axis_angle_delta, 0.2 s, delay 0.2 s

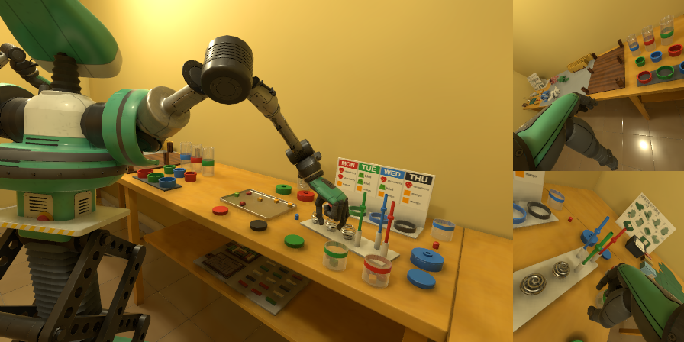R 136 -714 84, 0 -1 -100, -40 -92 1, 21, tips 15 22 124, 15 72 125, 6 43 74, -10 41 64, -22 40 58. L 378 382 340, 0 0 -100, -100 0 0, 96, tips 15 12 123, 21 -106 124, 4 -106 125, -13 -107 122, -28 -104 102. Base. Camera -580 -591 408, 96 13 -25, 15 -99 5

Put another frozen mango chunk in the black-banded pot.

right position: 8.3 5.9 -0.1; rotation: 0.52 -0.37 0.77 0.4; gripper: 2.1; thumb: 0.0 0.0 0.0; index: 0.0 0.0 0.0; middle: 0.0 0.0 0.0; ring: 0.0 -0.1 0.2; little: 0.1 -0.1 0.1
left position: 0.0 0.0 0.0; rotation: -0.63 -0.77 0.12 0.1
base: 0.0 0.0 0.0
